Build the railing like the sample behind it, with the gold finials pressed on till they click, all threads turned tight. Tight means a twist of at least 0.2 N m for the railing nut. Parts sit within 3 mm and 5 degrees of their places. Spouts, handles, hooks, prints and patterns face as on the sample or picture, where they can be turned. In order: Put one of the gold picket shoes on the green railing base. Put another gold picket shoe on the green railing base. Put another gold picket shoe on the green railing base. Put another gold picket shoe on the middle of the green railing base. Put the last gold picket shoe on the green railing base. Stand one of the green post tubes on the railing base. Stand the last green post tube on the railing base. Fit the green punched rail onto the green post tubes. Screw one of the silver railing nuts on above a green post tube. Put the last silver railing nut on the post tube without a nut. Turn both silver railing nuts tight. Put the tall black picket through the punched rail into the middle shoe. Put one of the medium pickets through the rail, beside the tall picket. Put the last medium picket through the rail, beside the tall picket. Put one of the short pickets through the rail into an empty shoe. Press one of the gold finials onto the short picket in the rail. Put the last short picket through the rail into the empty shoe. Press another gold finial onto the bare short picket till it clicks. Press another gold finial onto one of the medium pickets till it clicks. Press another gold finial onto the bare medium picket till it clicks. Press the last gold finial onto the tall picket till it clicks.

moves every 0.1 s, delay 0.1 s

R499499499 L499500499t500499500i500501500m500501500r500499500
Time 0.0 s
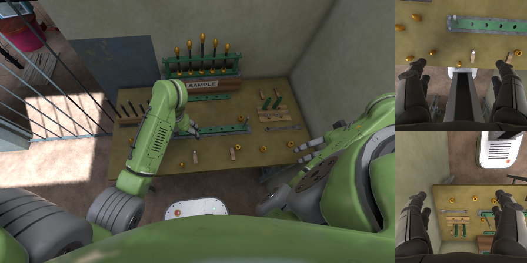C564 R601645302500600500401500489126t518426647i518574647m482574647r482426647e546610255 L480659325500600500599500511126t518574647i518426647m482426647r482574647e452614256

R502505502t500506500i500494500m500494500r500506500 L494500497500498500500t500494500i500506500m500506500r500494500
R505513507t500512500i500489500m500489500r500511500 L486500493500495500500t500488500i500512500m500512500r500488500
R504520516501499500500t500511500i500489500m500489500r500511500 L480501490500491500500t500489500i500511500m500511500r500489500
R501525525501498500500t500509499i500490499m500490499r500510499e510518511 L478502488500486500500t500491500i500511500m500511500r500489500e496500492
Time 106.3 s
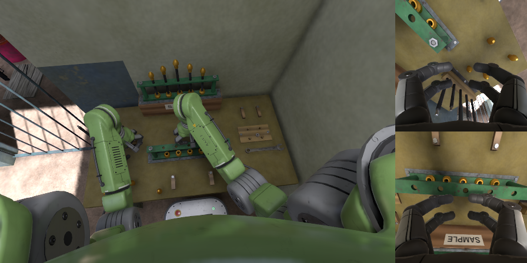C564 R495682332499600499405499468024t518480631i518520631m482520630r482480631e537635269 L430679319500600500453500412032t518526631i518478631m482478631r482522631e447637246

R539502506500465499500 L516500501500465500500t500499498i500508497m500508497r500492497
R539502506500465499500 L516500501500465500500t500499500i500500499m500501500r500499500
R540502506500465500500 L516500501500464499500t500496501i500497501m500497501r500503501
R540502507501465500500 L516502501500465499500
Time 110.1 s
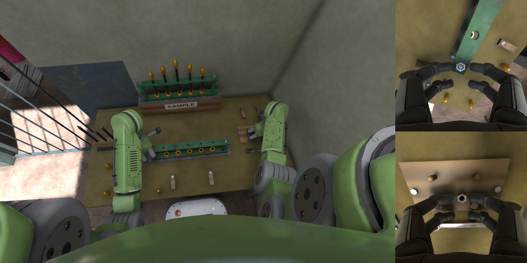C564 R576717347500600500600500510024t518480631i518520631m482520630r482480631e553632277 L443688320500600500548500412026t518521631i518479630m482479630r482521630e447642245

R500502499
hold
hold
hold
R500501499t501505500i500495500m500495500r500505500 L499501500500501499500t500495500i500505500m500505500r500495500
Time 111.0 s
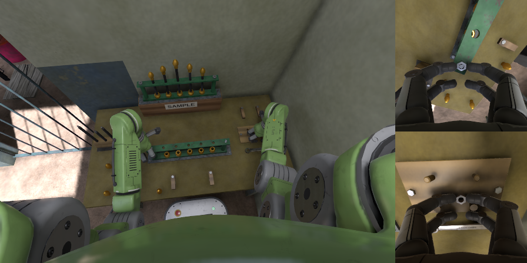C564 R577718347500600500600500510015t519485630i518515630m482515630r482485630e553632277 L443688320501600500546500411015t518516631i518485631m482486631r482514631e447642245

R499500498t500500499i500497499m500498499r500502499 L499501501500518500500t500497500
R499498498t500502498i500494497m500496497r500504497 L499500504500533500500t500501499i500503499m500502499r500499499
R500496499t500505497i500492495m500494496r500506496 L500500506500547500500t500499498i500506497m500504497r500496497
R500492500i500493496 L501500507500554500500t500496498i500510495m500507496r500493496
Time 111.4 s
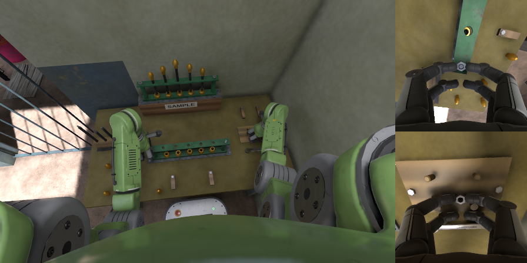C564 R577718347500600500600500510013t519485630i518513630m482511629r482489629e553632277 L442689321501600500519500402013t518515630i518486631m482489630r482511630e447642246

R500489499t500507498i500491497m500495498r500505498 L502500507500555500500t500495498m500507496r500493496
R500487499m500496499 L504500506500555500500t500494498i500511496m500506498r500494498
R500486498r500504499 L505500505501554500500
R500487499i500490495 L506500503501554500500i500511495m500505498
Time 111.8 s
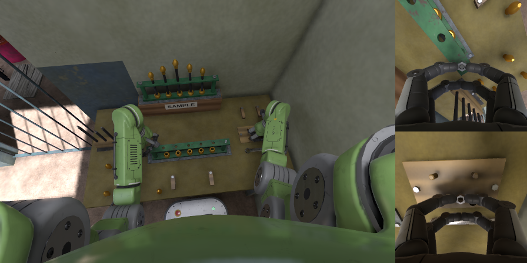C564 R577714347500600500600500510011t519486630i518513630m482506627r482494627e553632275 L443689325500600499440499420011t518514630i518487630m482494627r482506627e447641250

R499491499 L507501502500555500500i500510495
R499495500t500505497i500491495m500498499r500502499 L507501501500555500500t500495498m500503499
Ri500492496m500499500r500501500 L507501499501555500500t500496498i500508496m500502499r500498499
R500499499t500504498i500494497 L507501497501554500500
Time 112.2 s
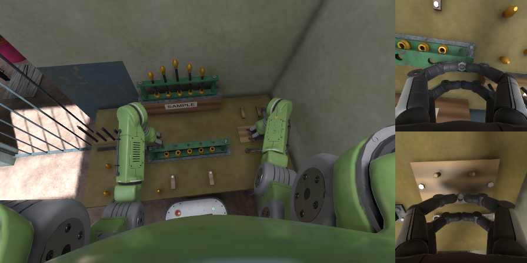C564 R577710347500600500600500510010t519486631i518512631m482507627r482494627e552631275 L446689327500600499401500490010t518514630i518488631m482494628r482506628e447639251

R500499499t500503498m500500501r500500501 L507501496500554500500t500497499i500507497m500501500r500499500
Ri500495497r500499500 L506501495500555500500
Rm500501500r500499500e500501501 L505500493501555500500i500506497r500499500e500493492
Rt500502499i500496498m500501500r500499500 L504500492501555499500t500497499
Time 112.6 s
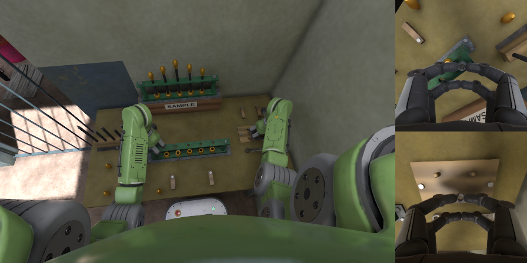C564 R577710347500600500600500510010t519486631i518512631m482507629r482493628e552631275 L450689326499600499425500566011t518514630i518487631m482493629r482507629e447638250

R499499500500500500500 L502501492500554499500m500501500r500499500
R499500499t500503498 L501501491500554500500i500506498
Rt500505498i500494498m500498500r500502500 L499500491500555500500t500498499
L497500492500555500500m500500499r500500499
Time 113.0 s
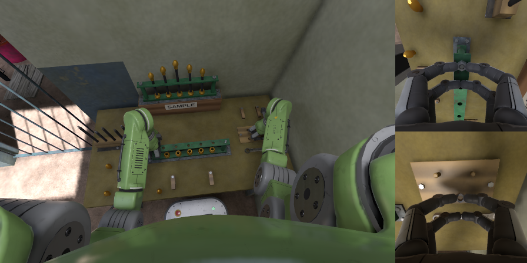C564 R577711347500600500600500510010t519486631i518512630m482508629r482492628e552632276 L451690322499600500499500600011t518514630i518487631m482493629r482507629e447636246

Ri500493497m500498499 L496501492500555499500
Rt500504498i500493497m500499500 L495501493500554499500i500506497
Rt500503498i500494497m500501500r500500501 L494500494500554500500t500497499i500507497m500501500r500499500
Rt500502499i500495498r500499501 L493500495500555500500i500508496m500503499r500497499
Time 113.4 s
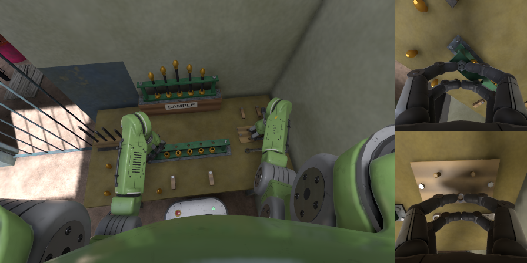C564 R577711347500600500600500510010t519487631i518513631m482507629r482493629e552632276 L450690319500600500573500568011t518514630i518487631m482493629r482507629e447634242

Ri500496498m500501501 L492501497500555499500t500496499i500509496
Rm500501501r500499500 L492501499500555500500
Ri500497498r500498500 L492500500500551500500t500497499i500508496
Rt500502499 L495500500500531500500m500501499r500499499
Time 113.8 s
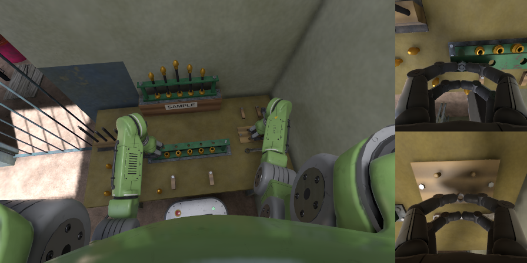C564 R577711347500600500600500510010t519487631i518512631m482508630r482492630e553632276 L446690318500600500600500492011t518514630i518487631m482493629r482507629e447632241

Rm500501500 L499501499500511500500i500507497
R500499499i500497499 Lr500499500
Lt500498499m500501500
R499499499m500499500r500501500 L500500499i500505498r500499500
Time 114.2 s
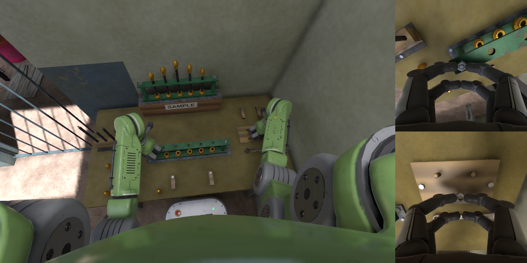C564 R577711347500600500600500510010t519486631i518512631m482509630r482491630e553632275 L445690318500600500593500464011t518514630i518487631m482493629r482507629e447631241

R493495500500499500500i500496498 L501499499t500499500i500502500m500501500
R486491501500498500500 L501497499500495500500t500501500i500499500m500500499r500500499
R478487501500496500500 L504497498500477500500i500499500m500499500r500501500
R471482501500494500500 L506498498500458500500t500502500i500499500m500498500r500502500
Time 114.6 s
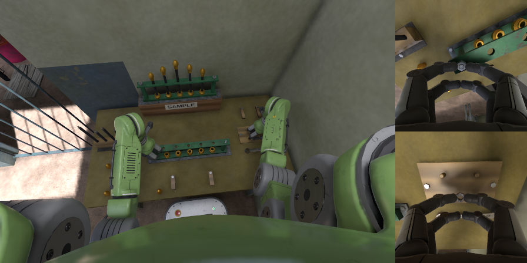C564 R574709347500600500599500511010t519486631i518512631m482508630r482491630e551632275 L445689318500600500594500467012t518514631i518486631m482493629r482507629e447631241

R464478499500491500500i500497498m500501500 L507498499500449500500t500503500i500498499m500497500r500503500
R459475497500490500500r500499500 L508499500500447500500t500506500i500494499m500492500r500508500
R459473494500490501500 L507500502500447500500t500504500i500494499m500490501r500510501
R460472490500489501500i500497499 L506500504500447500500i500496500r500509501
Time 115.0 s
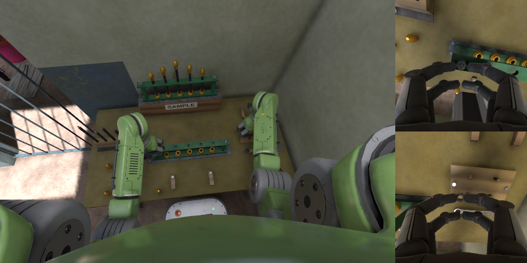C564 R559700347501600500597499523010t519486631i518512631m482509630r482491630e548630271 L448689318500600500593500536019t518518630i518483631m482489629r482511629e447633241

R462472482500489501500 L505500505500447500500i500499500m500495501r500505501
R466473475499489501500i500496498m500499500r500501500 L505499506500447500500
R472475471499490500500 L503499507500447500500r500501501
R477478469499491500500 L501499507500447500500
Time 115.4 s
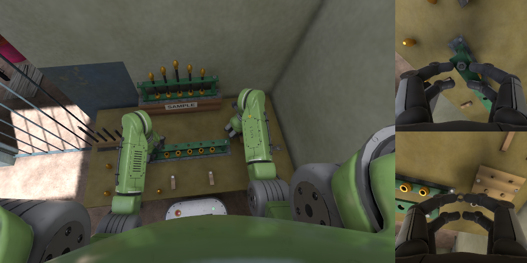C564 R542687340500600501592499539010t519486631i518512631m482509630r482491630e545628263 L451689320500600500538500592025t518521630i518480630m482481630r482519630e447635244

R481483472499492501500 L500499507500447500500
R485490477500494501500i500497498 L499500507500447500500
R491502486m500501500r500499500 L496500507500447500500
R497511493499499500500 L495500506500448500500
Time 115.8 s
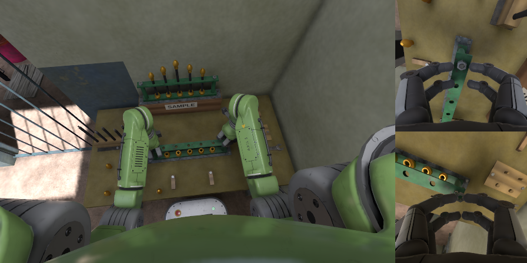C564 R533680329500600501587499550010t519486631i518512631m482508630r482492630e546625253 L451689324500600500460500591025t518521630i518480630m482481630r482520631e448637248

R499511497i500497499 L494500504500448501500
R500506499 L493500503500447501500
R500502499m500499500r500501500 L493500502500447500500
Ri501496498 L492499500500447500500
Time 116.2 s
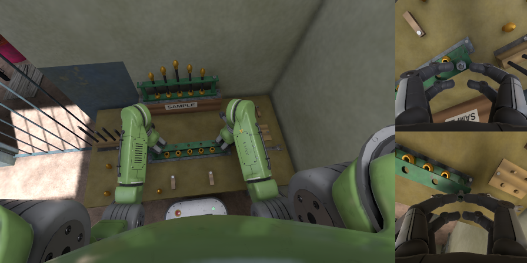C564 R532684327500600500586500551010t519486631i518512631m482509630r482491630e546626251 L448689326499600500406499535025t518521630i518480630m482481630r482520631e447639250

L492499498500447500500
Re500492500 L492500496500447500500e500503500
Ri501497498m500501500 L493500495500448500500e500505497
Rr500499500 L494499495500448500500e500504496
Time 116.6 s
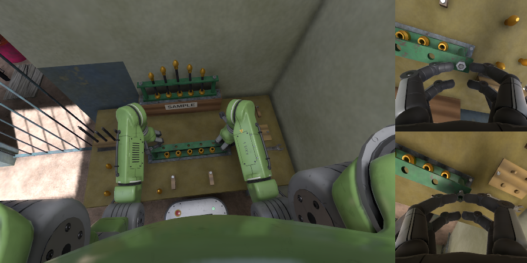C564 R532684327500600500586500551010t519486631i518512631m482508630r482492630e546625252 L445689326500600499410500456025t518521630i518480630m482481630r482520631e447640251

Ri501497499 L495500493500447500500
L497499492500447501500
L498499491500448501500
Ri501497498r500501500 L499500492500451500500
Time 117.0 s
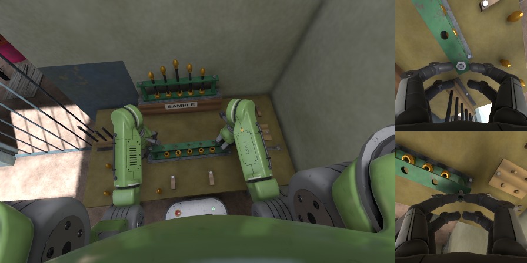C564 R532683327500600500586500551010t519486631i518512631m482509630r482491630e546624252 L443688324500600499470499405025t518521630i518480630m482481630r482520631e447641249

Ri501497498 L500500494500469500500
Ri501497498
Ri501497498 L500500499500499500500
hold
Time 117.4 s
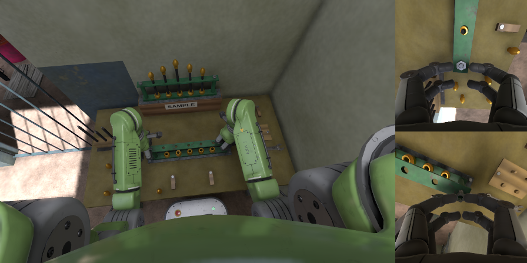C564 R532683327500600500586500551010t519486631i518512631m482509630r482492630e546624252 L442688322500600499516499401025t518521630i518480630m482481630r482520631e447642247

R500500499
R500502499i501497499r500499500
R501503500i501497499
R501504500i501497499
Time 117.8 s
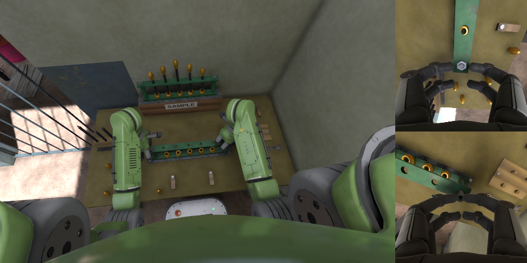C564 R532684327500600500586500550010t519486631i518512631m482509630r482492630e546624252 L442689322500600499516499401025t518521630i518480630m482481630r482520631e447642247

R500505499i501497498
R500505499i501497498m500499500r500501500
R500505499i501497498
Rt499503498i501496499
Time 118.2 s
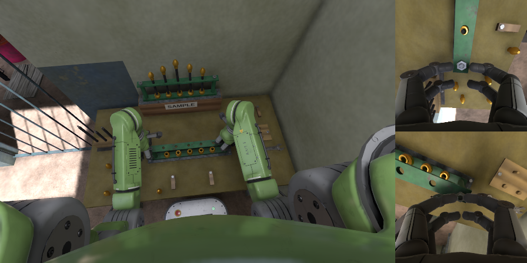C564 R532686327500600500586500551010t519486631i518512631m482509630r482491630e546625252 L442689322500600499516499401025t518521630i518480630m482481630r482520631e447642247

Ri501496499
Ri501496498
R500500499t500502499i501497498m500501500r500499500
Ri501497498
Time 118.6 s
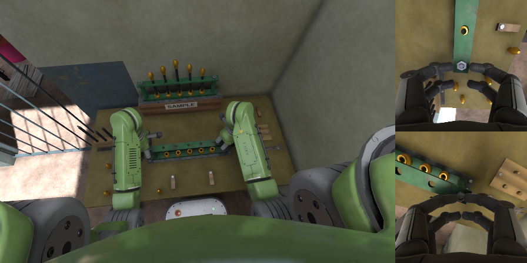C564 R532687328500600500586500550010t518487631i518513632m482508630r482492630e546625252 L442689322500600499516499401025t518521630i518480630m482481630r482520631e447642247

hold
R500501499t500501499i500498499
R500503499t499500500i500499500m500499500r500501500
R500504498t500499500i500501500m500501500r500499500
R501504497t500498500i500502500m500502500
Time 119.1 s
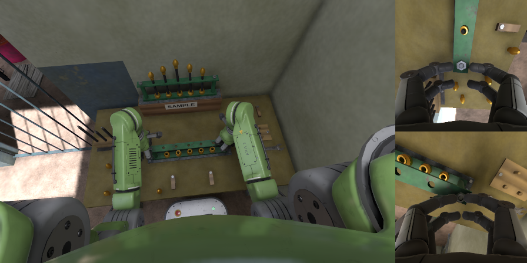C564 R532687328500600500586500550011t518486631i518513631m482509630r482491630e546626252 L442689322500600499516499401025t518521630i518480630m482481630r482520631e447642247

Rt500497501i500503501m500503500r500497500
Rt500497501i500503501m500503500r500497500
Rt500493500i500507500m500509500r500491500
Rt501496500r500492501
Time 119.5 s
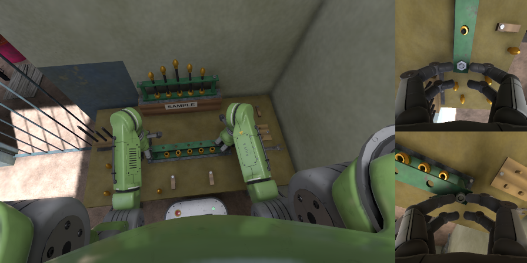C564 R532689327500600500586500550017t518483631i518516631m482512630r482488630e546626251 L442689322500600499516499401025t518521630i518480630m482481630r482520631e447642247

Ri500503500m500506501
Rt500506500i500497500m500499501r500501501 Lt500498500i500501500m500501501r500498500
R500499499500499501500t500509499i500494499m500496500r500505500 L501500498500495500500t500494500i500505500m500504501r500495500
R500499499500498501500t500507499m500495500r500505500 L501501497500490500500m500505500r500495500
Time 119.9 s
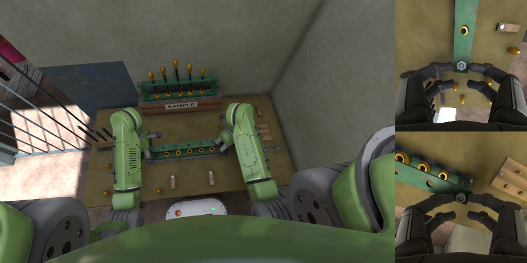C564 R532688327500600500586500551020t518483631i518519631m482518631r482483631e546626251 L442689322500600499517499401023t518519630i518480630m482481631r482519631e447642247

Ri500495500m500495500r500505500 L500501498500491500500t500496500i500505500m500505500r500495500
Rt500498500i500495500m500496500 L500500499t500497500i500505500m500505500r500495500
R500500499500506500500t500500499i500497499m500498499r500502499 L500500500500506500500t500502500i500501500m500501500r500499500
R498501498500516500500t500503497i500494496m500496497r500505497 L500501501500516500500t500500499i500503498m500503498r500497498
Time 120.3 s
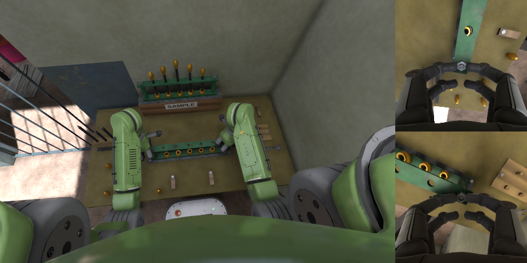C564 R532688327499600500586500551014t518485631i518515631m482512630r482488631e546626251 L442689321500600499525499403013t518515631i518486631m482487631r482513631e447642246

R495501497500531500500t500506496i500492494m500493495r500507495 L500501504500530500500t500497497i500506496m500505496r500495496
R493500497500546500500i500493496 L501500506500544500500t500495497i500508495m500507495r500493495
R492500499500553500500t500506498i500491496m500495498r500505498 L502499506500551500500i500507496m500505497
R492500500500554500500 L503499506500552500500t500494498i500509497m500505499r500495499
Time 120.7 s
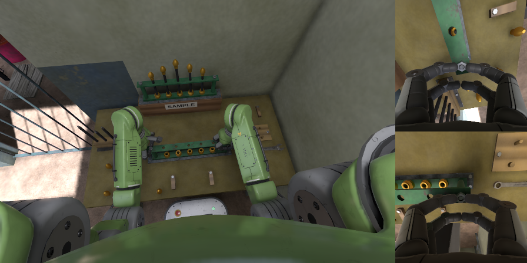C564 R530689326500600500600500499011t518486629i518514630m482507626r482494627e546628251 L443689324500600499473499404011t518514629i518487629m482492627r482507627e447641248

R492499502500555500500t500506498 L505500505501552500500
R493500503500555500500 L506500504501553500500t500494498i500510496m500504499
R494500505500555500500 L507500503500553500500r500496499
R496500506500555500500 L507500501500552500500
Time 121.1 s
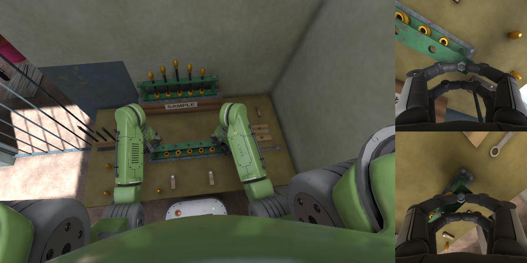C564 R527689328500600500567500425011t519487630i518514630m482507627r482494627e546630253 L445689326499600500412499452011t518513630i518487630m482494627r482506628e447640250

R497500507500555500500t500505497i500492496m500498499r500502499 L508500500500552500500t500495498i500509496m500503499r500497499
R499500507500555500500t500504498m500499500r500501500 L508500498500553500500t500496498m500502499r500498499
R501500507500555500500 L507500497500553500500i500508496
R502500507500555500500 L507500495500552500500i500507497m500501500r500499500
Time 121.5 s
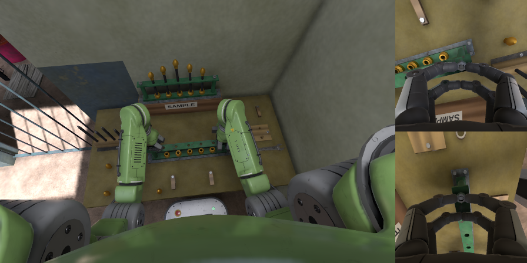C564 R526689331500600500489500401011t518487630i518514630m482507627r482494628e545633256 L448689327499600500404499530011t518513630i518487630m482493628r482506628e447639251

R504500506500554500500 L506500494500552500500t500497499
R505500505500555500500i500493497 L505500493500553499500
R506500504500555500500 L503500492500552499500m500501500r500500499
R507500503500555500500 L502500491501552500500
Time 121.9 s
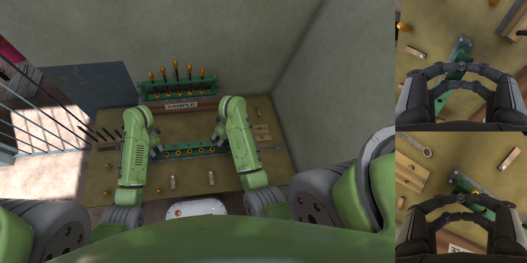C564 R528689334500600500419500442011t519487630i518514630m482507628r482494628e544635260 L451689324500600500455500589011t518514630i518487630m482493629r482506629e447637249

R508500501500554500500 L501500491501552500500i500506498
R508500500500554500500m500499500r500501500 L499500491500553500500r500499500
R508500498500555500500 L497501492500553500500i500506497
R508500496500555500500t500503499 L496501492500552499500
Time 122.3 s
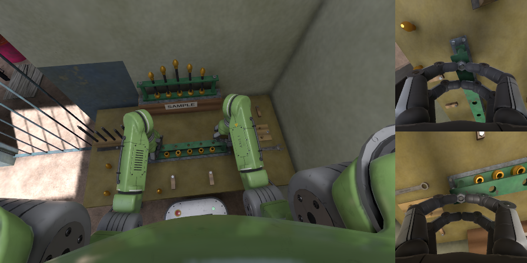C564 R531689335500600499402500521011t518487630i518514630m482507628r482494628e544637261 L451689321499600500532500595011t518514630i518487631m482493629r482507628e447636245

R507500495500555499500 L495500493500552499500
R506500493500555499500 L493500494500552500500
R505500492501554500500i500494497m500500499r500500499 L492500496500552500500
R503500492500554500500 L492500497500552500500
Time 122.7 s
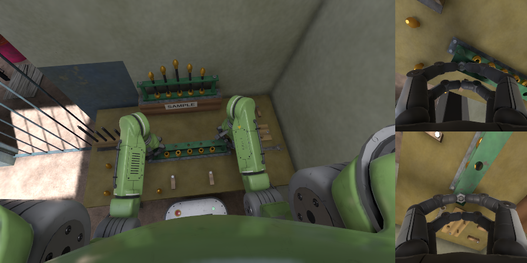C564 R534689333500600500450500587011t519487630i518514630m482507628r482494628e545639259 L449689318500600500590500543011t518514630i518487630m482493629r482507629e447634242

R501500491500555500500 L492500498500553500500
R500500491500554500500t500504498i500493497m500499500r500501500 L492501500500551500500
R500500494500536500500t500505498i500492496m500498499r500502499 L495501500500534500500
R500500497500514500500 L498500500500514500500
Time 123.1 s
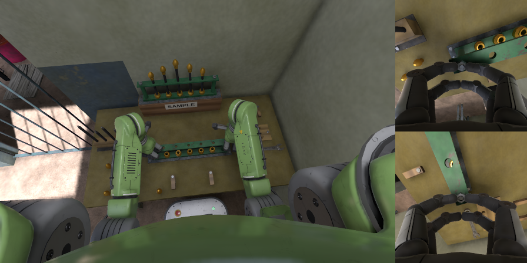C564 R534689330499600500526500596011t519487630i518514630m482508628r482493628e545641255 L445689318501600500595499470011t518514630i518487630m482493629r482507629e447631241

hold
Rt500504498
Ri500493497m500499500 Li500505498
Rt500501499i500497499r500501500 L500498499t500499500i500502500m500500499
R500498499500498500500t500499500i500501500m500501500r500499500 L501496499500498500500t500501500i500499500m500499500r500501500
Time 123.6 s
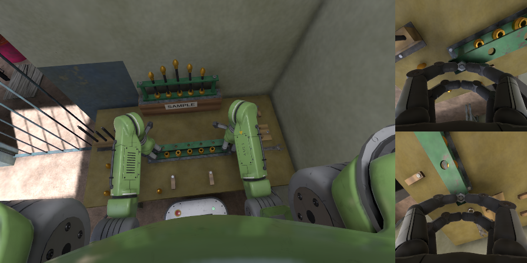C564 R534689330499600500532500595011t519487631i518514630m482507627r482494628e546641255 L445689318501600500593499464011t518514630i518487630m482493629r482507629e447631241

R500498502500482500500t500499500 L503496499500482500500t500501500
R501498505500461500500t500498500i500502500m500502500r500498500 L506497498500461500500t500502499i500498499m500498500r500502500
R500498507500450500500t500498500i500502500m500503500r500497500 L508498499500450500500t500505500i500495500m500492501r500508501
R498499507500447500500t500496499i500504499m500506500r500494500 L509499501500447500500t500505500i500494500m500489501r500511501
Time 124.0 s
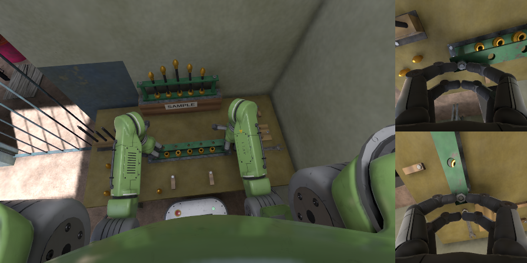C564 R535688331499600500503500600015t519485631i518516631m482509628r482493628e545640256 L446688318501600500600499493013t518515631i518486630m482492629r482508629e447631241

R497499507501447500500t500495500i500505500m500509502r500490502e499493506 L508500502500447500500m500491501e500504502
R496499506501447500500i500503500m500508502r500491502 L506500503500447500500r500506501e500506504
R494500504500447500500t500499500r500494502 L505500505500447500500m500497501e500506506
R493500503500448500500m500503501r500497501 L505500506500447500500
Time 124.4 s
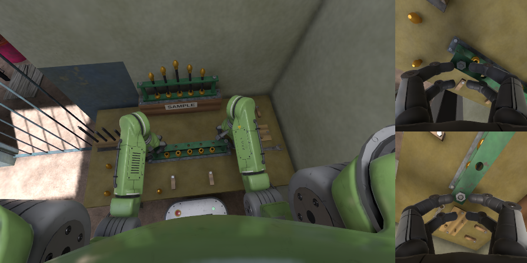C564 R533689334500600500430500571024t518480631i518520631m482517629r482484629e545639259 L450689319500600500574500567024t518520631i518480630m482481630r482518630e447635242

R493499502500447500500m500502501r500498501 L504499506500447500500
R492500500500447500500 L502500506500447500500
R492499498500447500500 L500500507500447500500
R492499497500447500500 L498500507500448500500
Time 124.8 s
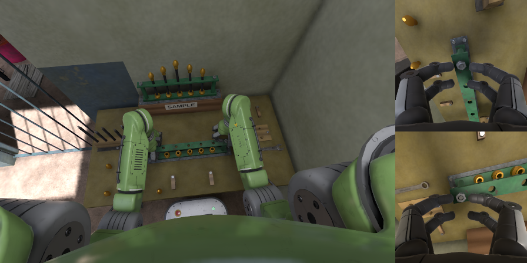C564 R530689335500600499400500499024t518480630i518520631m482520630r482481630e544637261 L451689322500600500503500600024t518520631i518480630m482480631r482520630e447637245

R493500495500447500500 L496499506500447500500
R494500494500448501500 L496499505500447500500
R495499493500448501500 L495499505500447500500
R496499493501448500500 L493500504500448500500
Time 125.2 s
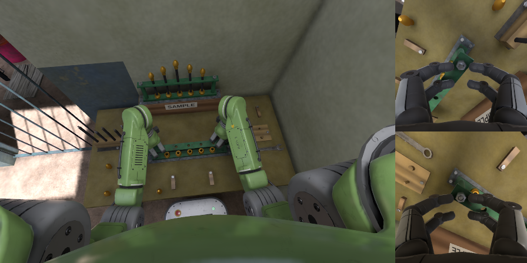C564 R527689334500600499432500427024t518480630i518520631m482520630r482480630e544635259 L450689325500600500430500571024t518520631i518480630m482480631r482520630e448638249

R498500491501447500500 L492500502500447500500
R499500491500447500500 L492500500500447500500
R501500491500447500500 L492499499500447500500
R503500492500447500500 L492500497500448500500
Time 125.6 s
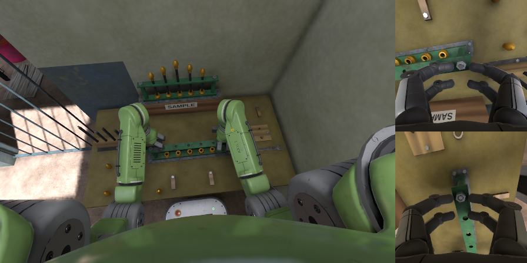C564 R526689330500600500505500400024t518480630i518520631m482520630r482480630e545634256 L447689327500600500400500499024t518520631i518480630m482480631r482520630e447640251

R504500492500448500500 L493500496500448500500
R505500493500448500500 L494500494500447500500
R506499494500447500500e502488493 L495499493500447500500e500503497
R507499495500447500500 L497499492500447500500e500505495
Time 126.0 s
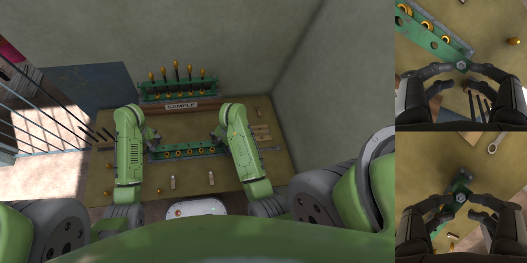C564 R527689327500600500575500434024t518480630i518520631m482520630r482480630e546631253 L443689325500600500432500427024t518520631i518480630m482480631r482520630e447641250

R508500497500447500500 L498500492500448500500e500505494
R508500499500449500500 L499500491500449500500e500503494
R506499499500466500500 L500500494499465500500e500501496
R502500499500487500500 L500499497500487500500
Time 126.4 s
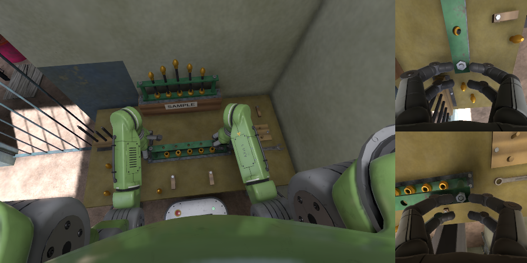C564 R530688327500600500600500508024t518480630i518520631m482520630r482480630e546627251 L442688322500600500504500400024t518520631i518480630m482480631r482520630e447642247

R500500499500497500500
L500500499500500500500
hold
Rt500502500i500498500m500499500r500501500 Lt500497500i500501500m500502500r500499500
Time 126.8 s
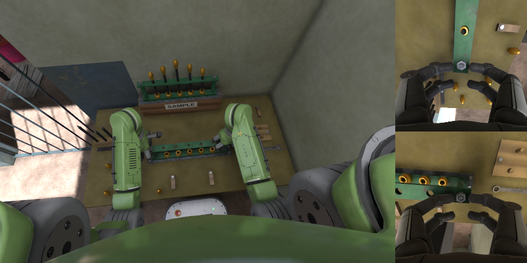C564 R531688327500600500598500520024t518480630i518520631m482520630r482480630e546627251 L442689322500600500516500401024t518520631i518480630m482480631r482520630e447642247

R501500499500497500500t500505500i500495500m500495500r500505500 L500500499500497500500t500494500i500505500m500505500r500495500
R501500499500494500500 L500502498500493500500
R501500499500495500500t500504500i500495500m500495500r500505500 L500502498500494500500t500496500i500505500m500505500r500495500
Ri500495500m500495500r500505500 Lt500501500i500505500m500505500r500495500
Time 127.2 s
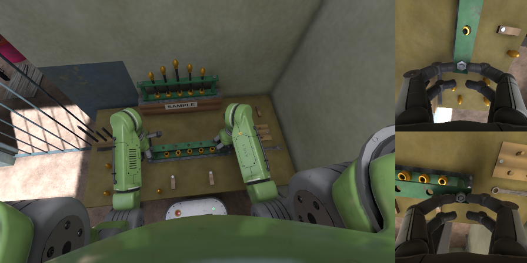C564 R531689327500600500597500526015t519485630i518516631m482516630r482484630e546627251 L442689321501600499522499403015t518515630i518484630m482484631r482516630e447642247

R499500499500506500500t500499499i500498499m500498499r500502499 Lt500503500i500505500m500505500r500495500
R497501499500516500500t500506495i500487492m500488493r500512493 L501500499500501500500i500499500m500505500r500495500
R495501499500531500500t500514491i500478484m500480485r500520485 L501501500500507500500i500499500m500505500r500495500
R493500499501546500500t500515491i500476483m500480485r500521485 L500501501500516500500m500505500r500495500
